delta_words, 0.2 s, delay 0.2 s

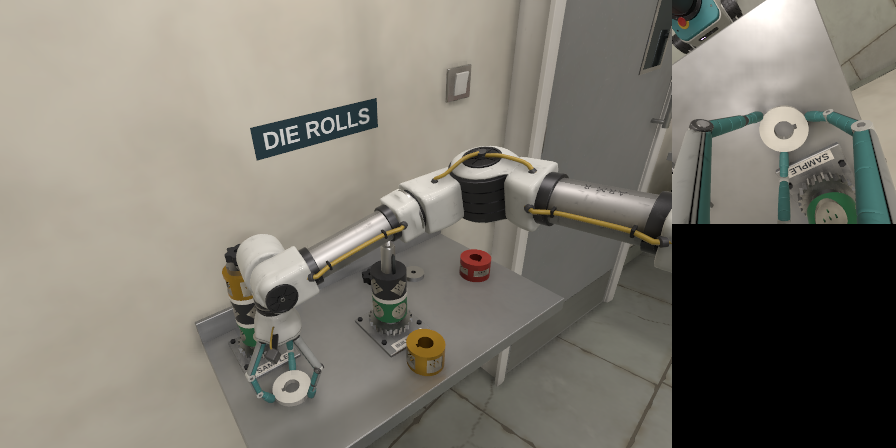R -149 631 512, 0 100 0, -89 0 45, 73, tips 0 -42 200, 37 21 200, -38 22 199. Base. Camera 1444, -5 48 88, 100 10 0

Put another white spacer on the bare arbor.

R right 0 close 18t500525494i468482491m532481491 B500500500
